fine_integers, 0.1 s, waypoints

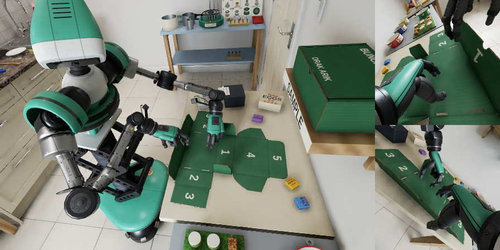R 426 -59 90, 14 4 -99, 97 21 14, 83, tips 15 -1 124, 23 95 126, 6 99 125, -10 40 66, -21 39 60. L 558 28 26, -19 -4 -98, -20 98 -1, 53, tips 15 -13 124, 24 -80 125, 6 -81 126, -10 -40 66, -21 -39 60. Base. Camera 681 -636 784, -23 69 -69, 97 20 -11
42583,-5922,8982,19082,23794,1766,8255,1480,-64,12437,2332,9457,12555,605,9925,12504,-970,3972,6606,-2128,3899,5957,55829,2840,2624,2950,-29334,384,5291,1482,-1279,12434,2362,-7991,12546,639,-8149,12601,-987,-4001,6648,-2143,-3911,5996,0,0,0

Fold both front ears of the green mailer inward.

42166,-10113,9273,19862,23471,1373,5254,1477,1659,12432,2334,7894,12540,604,8310,12533,-973,3978,6603,-2074,3907,6001,55562,2903,7825,2915,-29300,266,3512,1585,-2889,12235,2261,-7181,12446,636,-7218,12393,-987,-4001,6447,-2143,-3911,5796,-15,-26,-1
